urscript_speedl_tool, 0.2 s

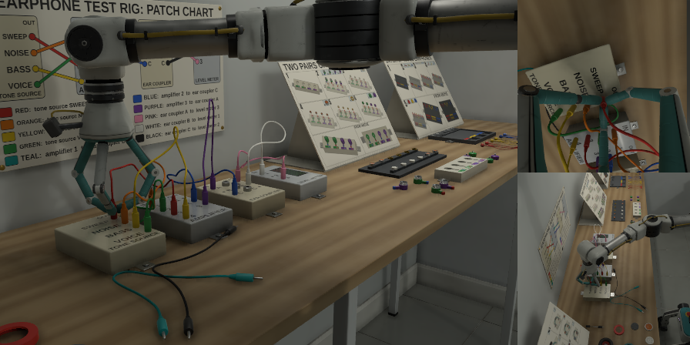R -237 293 807, 0 100 0, -5 0 100, 6, tips 0 -10 167, 8 5 167, -8 5 168. Base. Camera 318, 0 25 97, 100 0 0

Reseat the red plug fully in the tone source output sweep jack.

speedl(in_tool([0.001, 0.000, -0.012, 0.00, 0.00, 0.00]), a=5)
rq_move(255)
set_thumb([0.000, 0.000, 0.000])
set_index([0.000, 0.000, 0.000])
set_middle([0.000, 0.000, 0.000])
set_base([0.000, 0.000, 0.00])
